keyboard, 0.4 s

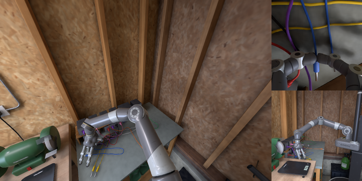R -364 824 428, -8 99 -9, -15 -10 -98, 0, tips 0 -13 157, 30 119 162, 0 9 160, -30 115 165. Base. Camera 847, 0 49 87, 100 0 0

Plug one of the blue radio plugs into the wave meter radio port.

> d34 r38 s15 e4 thumb 0 2 -1 index 0 -8 5 middle 0 -3 -2 ring 0 -3 2
